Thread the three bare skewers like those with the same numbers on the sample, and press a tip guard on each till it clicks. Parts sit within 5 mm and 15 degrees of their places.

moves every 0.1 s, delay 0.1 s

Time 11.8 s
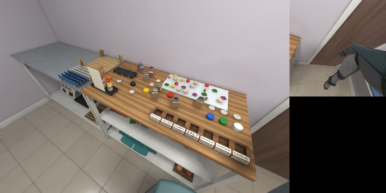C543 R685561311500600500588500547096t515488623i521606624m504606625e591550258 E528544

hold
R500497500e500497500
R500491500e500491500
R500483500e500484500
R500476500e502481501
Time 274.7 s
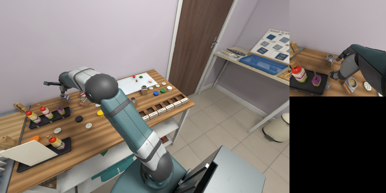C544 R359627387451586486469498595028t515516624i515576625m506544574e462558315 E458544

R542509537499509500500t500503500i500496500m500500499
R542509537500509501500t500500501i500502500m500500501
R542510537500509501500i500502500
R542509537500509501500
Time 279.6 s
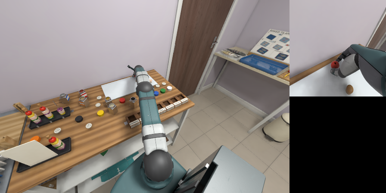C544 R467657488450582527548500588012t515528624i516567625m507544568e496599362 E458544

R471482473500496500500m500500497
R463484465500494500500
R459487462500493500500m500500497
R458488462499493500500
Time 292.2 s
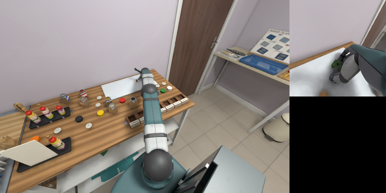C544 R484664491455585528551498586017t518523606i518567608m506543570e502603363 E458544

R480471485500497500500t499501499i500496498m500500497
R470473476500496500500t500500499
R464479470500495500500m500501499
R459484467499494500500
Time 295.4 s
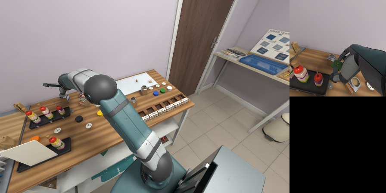C544 R354628383450585484467499594017t518524607i517567608m506544564e461559315 E458544

R476500480500496501500t500502499i501495498
R484504486500497500500
R490505491500498500500t500500499i501496498m500499501
R495504496m500499503
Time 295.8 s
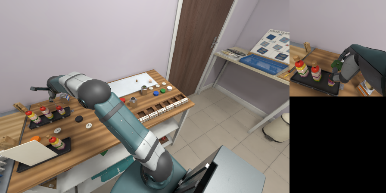C544 R344628374451585480461499592017t518524607i517567608m506545563e456562314 E458544

hold
R500501499i500497499m500500503
hold
R500500500
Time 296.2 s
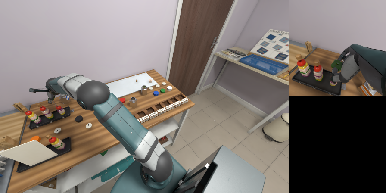C544 R342629373451585480460498592018t518523607i517567608m506544566e455563313 E458544

hold
hold
hold
R501503499
R502507499
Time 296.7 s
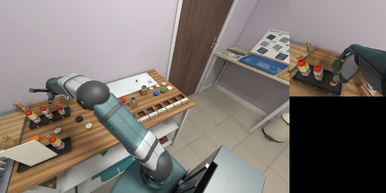C544 R342629373451585480460498592018t518523607i517567608m506544567e455563313 E458544

R501508499
R500508500
R500511500500499499500
R500514499501498497500
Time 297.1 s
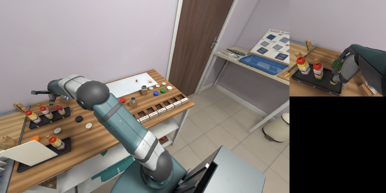C544 R343633373451585480460499592018t518523607i517567608m506544567e454564314 E458544

R500517499503495495500
R500518500504493492500
R500518500505491491500
R500517500505491491500
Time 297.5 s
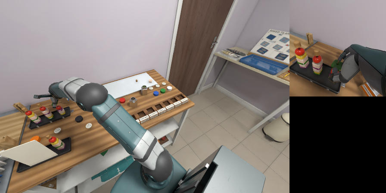C544 R343641373462591480451498587018t518523606i517567608m506544567e451567315 E458544

R500513500504493493500
R500510500503495495500
R500505500502497498500i500499500
Rt500499500i500501500
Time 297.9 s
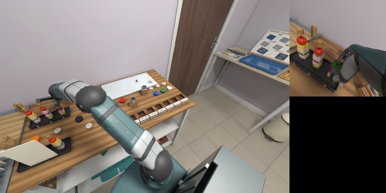C544 R343645373471594482444498583018t518523606i517567608m506544567e449570316 E458544

Rt500496500i500503500
R501500501t498494501i499505500
Rt498493500i499509499m500499503
Rt498497500i499506499m500499505
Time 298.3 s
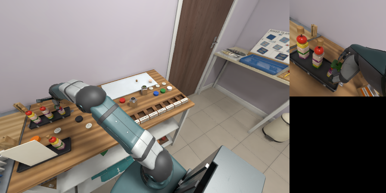C544 R343646373471594482444498583024t518518607i517572608m506544567e449570316 E458544

Rt499500499m500500505
Rm500500504
R499500499t500499504i499503506
Rt503491512i498512514
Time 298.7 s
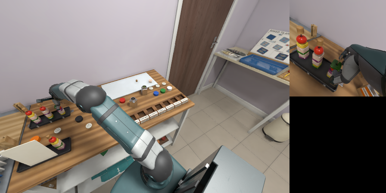C544 R343646373471594482444498583028t516517606i516577607m506544573e449570316 E458544

R500500500t500481517i499522516m500500501
Rt498475512i501524509
Rt498481505
Rt499488500
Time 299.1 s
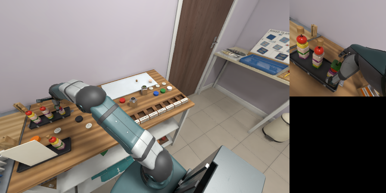C544 R343646373471594482444498583062t516495624i515602624m506543574e449570316 E458544

Rt499495499
hold
hold
hold
R500492500t500508502i499490502
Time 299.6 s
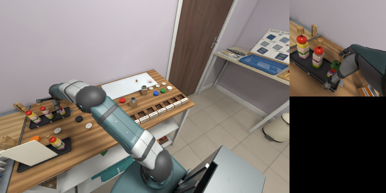C544 R343646373471594482444498583072t515488623i516605623m506544574e449570316 E458544

R500483500t500514502i499481502
R500469500t500514501
R500460500i500488500
R501460500i500489500
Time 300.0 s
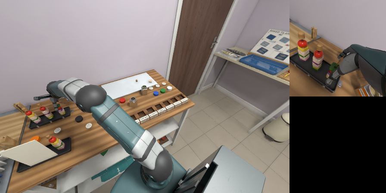C544 R343639373471594482444498583053t514498624i515589626m506544574e451568316 E458544

R503469501500500499500i500490500
R512480507500501499500t500502498i500495500
R524490514501502499500t500509500i500496500
R538498521501504499500t500511500i500498500
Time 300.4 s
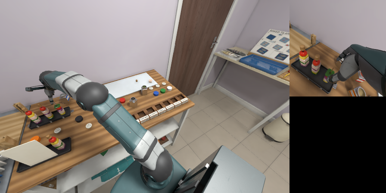C544 R346626374471594482444499583042t515504624i515578626m506544574e454564315 E458544

R545504525501505498500t500511500
R548507527501505497500t500501500i500496500
R548507527501505497500t500502500i500499500
R549508527501505498500t500501500i500498500
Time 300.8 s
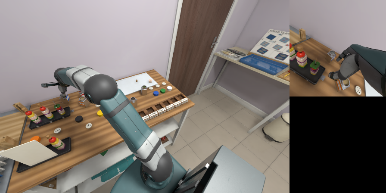C544 R363626384472595486450498586029t515515625i515576626m506543574e463557315 E458544

R549508528502506498500t500504500i500502500
R549508528501506498500
R549508528501506497500t500502500
R549508528501506497500
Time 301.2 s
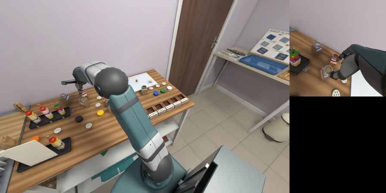C544 R386630397474596491458498591027t515517625i515576626m506544574e473552317 E458544

R549508528501506497500
R549508528501507497500
R549508528501507498500
R549508528501507497500
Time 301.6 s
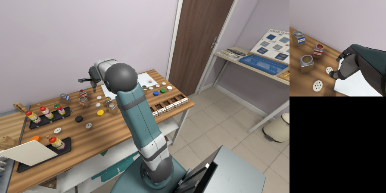C544 R404633407477597494466498594027t515518625i515576626m506544574e479550319 E458544

R550508528500507497500
R550508528500507497500
R550508528501507497500
R549508527501507498500
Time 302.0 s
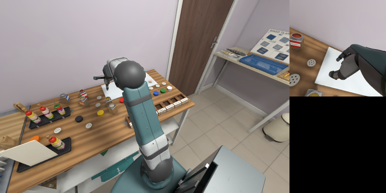C544 R427637420480598497477498597027t515518625i515576626m506544574e486551324 E458544

R549508527500507497500
R550508528500507497500
R550508528500506497500
R550508527501506498500
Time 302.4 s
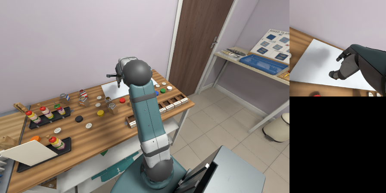C544 R444640430483599499485499599027t515518625i515576626m506544574e490552328 E458544

R550508527501507498500
R550508528500506498500
R550508528500506497500
R549508527500506497500
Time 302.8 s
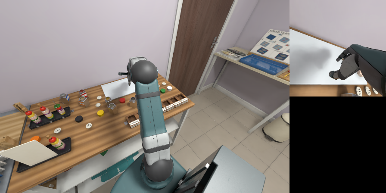C544 R465644442486599500495499600027t515518625i515576626m506544574e495556335 E458544

R549508526500506498500
R550508527500506498500
R550508527500505497500
R548508526500505497500
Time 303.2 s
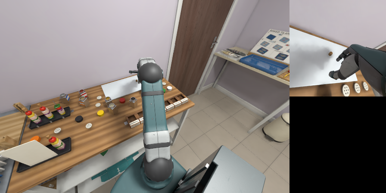C544 R485647454489599501504500600027t515518625i515576626m506544574e502562343 E458544

R544507524500504498500
R536506519500504498500
R526504514
R515502508500501499500
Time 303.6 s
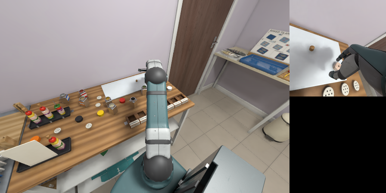C544 R503650464493600501510500600027t515518625i515576626m506544574e508571350 E458544

R507501503
R503500501
hold
hold
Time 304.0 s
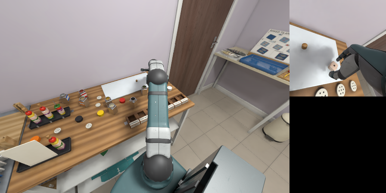C544 R507651466493600501511500599027t515518625i515576626m506544574e510574352 E458544

hold
R501503503500501500500
R503507506
R505513509500501500500
R505516509t500506500i500494500
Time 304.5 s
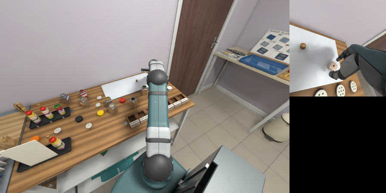C544 R508653468493600501512500599027t515518625i515576626m506544574e510577354 E458544

R503517506500501500500
R501514502i500494500
R501509500t500505500i500494500
Rt500505500i500494500
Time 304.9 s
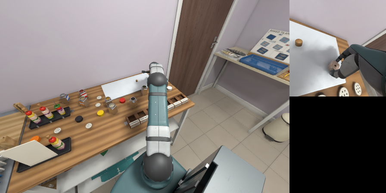C544 R509659470493600500512500599019t515523625i515571626m506543574e510581356 E458544

R500501500t500505500i500494500
Rt500504499i501496499
Rt500507498i501492498m500500498
Rt501509497i502491497m500500497
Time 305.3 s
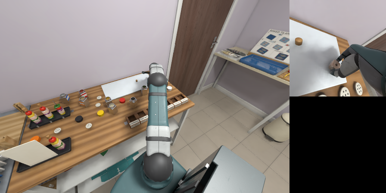C544 R509660470493600501512500599016t515525625i515568626m506543574e511581356 E458544

Rm500500497
Rt501511498i501490498m500500497
R500499500m500500497
R500493500m500500497
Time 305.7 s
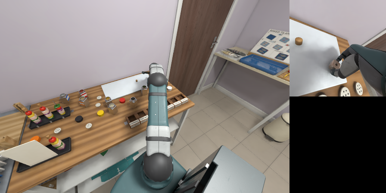C544 R509660470493600501512500599014t515526624i516567625m507544570e511581356 E458544

R498486499
R490482494500499500500m500500497
R479481488500497500500
R466483480500495500500
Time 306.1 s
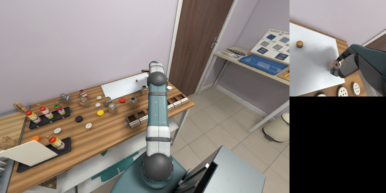C544 R508655469493600501512500599014t515526624i515567626m507544567e510578354 E458544

R456486475500493500500i501490497m500500497
R451488472500492500500
R450490472500492500500
R451490472499492500500m500501499
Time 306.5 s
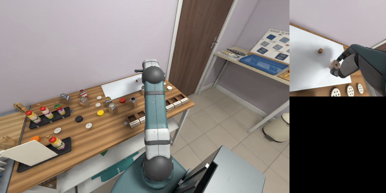C544 R491649459493600501502499600014t515526625i515566625m507544564e504567347 E458544

R451490472499492500500
R450490472499491500500
R448490472500491500500
R448491472500491500500
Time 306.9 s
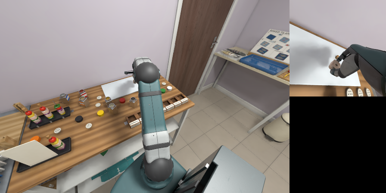C544 R471645447493600499490500599014t515526625i515566625m507545563e497559339 E458544

R449491472500491500500
R450490472499491500500
R449490471499490500500
R449490471500490500500
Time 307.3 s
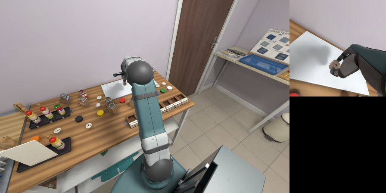C544 R450641435493600499476500597014t515526625i515566625m507545563e490555332 E458544

R449490472500490500500
R449490472500491500500
R449491471500491500500
R449491471500490500500
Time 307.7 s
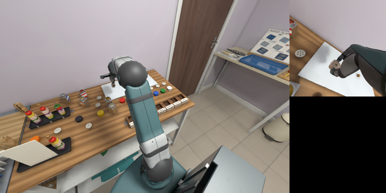C544 R426636422494600497461500592014t515526625i515566625m507545563e483552325 E458544

R449490471500490500500
R449490471500491500500
R450490471499491500500
R450490471500491500500
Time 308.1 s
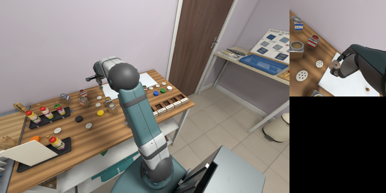C544 R406632410494600496448500585014t515526625i515566625m507545563e476553321 E458544

R450491471500491500500
R449491470500491500500
R449490471500491501500
R450490471500491501500
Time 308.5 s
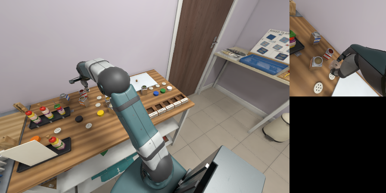C544 R385628397495600495436500577014t515526625i515566625m507545563e468556319 E458544

R450490471500491500500
R450491471500491500500
R451491471500492501500
R455492473500493501500
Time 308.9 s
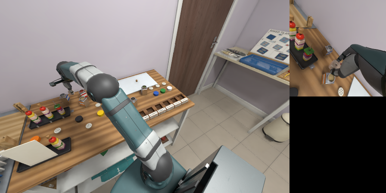C544 R364624386496600495427500568014t515526625i515566625m507545563e458562317 E458544

R460493476500493500500
R465496480500494500500
R472500483500496501500
R481504487500497501500
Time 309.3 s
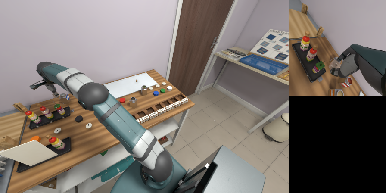C544 R349621377496600494421501561014t515526625i515566625m507545563e451569317 E458544

R488505492
R493504496
hold
R500500500
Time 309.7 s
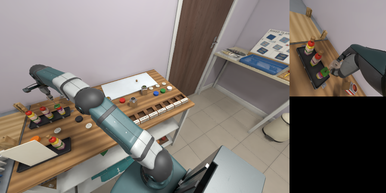C544 R343623373496600494419500559014t515526625i515566625m507545563e447573317 E458544

hold
hold
R501503500501500501500
R503507499502499503500
R503508499
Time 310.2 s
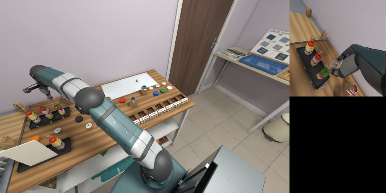C544 R343624373495600495419499559014t515526625i515566625m507545563e448573316 E458544

R501509500
R500514500500500500500
R501518500
R501516500499502501500
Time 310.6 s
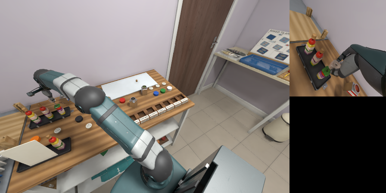C544 R344629373493600496419497559014t515526625i515566625m507545563e449570316 E458544

R501513501497505503500
R501510501494509505500
R502508501493512506500
R502508501492513507500
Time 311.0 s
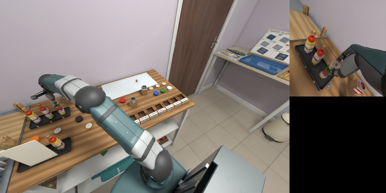C544 R344634373489599492424496565014t515526625i515566625m507545563e449570316 E458544

R502508501493513508500
R502506501494510507500
R502504501496507505500t500507498i501493498
R501503501498504503500t500502500i501498500
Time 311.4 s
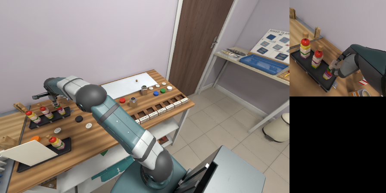C544 R344637373477596485437496578014t515526625i515566625m507545563e451568316 E458544

R501502501499502501500t500499500i500501500
Rt500497500i500503500
Rt500495500i500505500
Rt500493500i500508500m500499505
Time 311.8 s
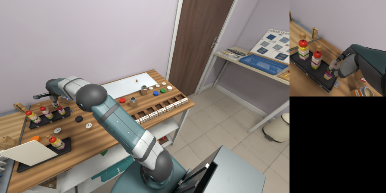C544 R344638373474595484440497580017t515524625i515568625m507545563e451568316 E458544

Rt500495500i500506500m500498507
Rt500498500i500503500m500498508
Rm500500506
R500495499m500501504
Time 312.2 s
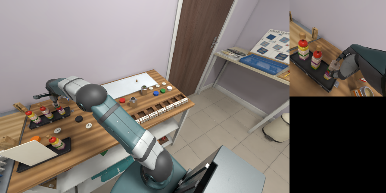C544 R345638373474595484440497580026t515518625i515575625m507543569e451568316 E458544

R500488499
R500477500m500500502
R500465500
R500461500
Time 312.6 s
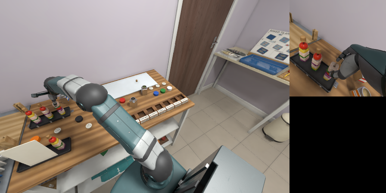C544 R344633373474595484440497580026t515519625i515575625m507543574e452567315 E458544

R500467500
R500479500
R500490500
R500496500
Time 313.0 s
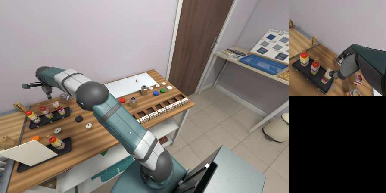C544 R345620373474595484440497580026t515519625i515575625m507543574e453564314 E458544

hold
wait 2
Rt500497500i501504501m499500504
Rt500488501i503514501m498505522
Rt500477500i506524500m498529543
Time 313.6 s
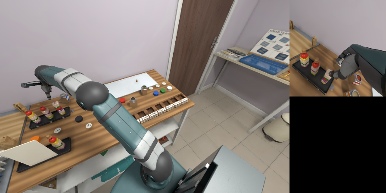C544 R344619373474595484440497580028t515517625i516578626m506543577e453564314 E458544

Rt500474498i504523498m500552544
Rt500480498i503516498m502553528
Rt500489498i504508498m501538508
Rm501519500
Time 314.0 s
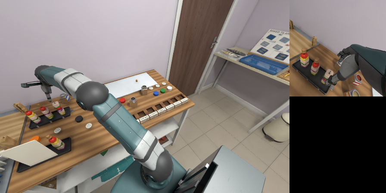C544 R344619373474595484440497580087t515492624i520602625m506588625e453564314 E458544

hold
Rm500503500
R501500500t500505501i500492501m500493500
R507501504t500512501i500484501m500487500
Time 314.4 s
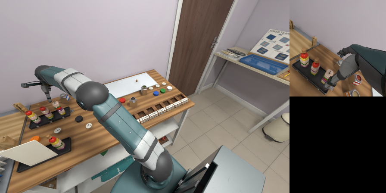C544 R344619373474595484440497580096t515488623i524606624m506606625e453564314 E458544

R515503510501501499500t500516501i500485501m500488500
R527506519501503499500t500513500i500488500m500488500
R537509527502504498500t500512500i500488500m500488500
R543510531502504498500t500513500i500488500m500488500
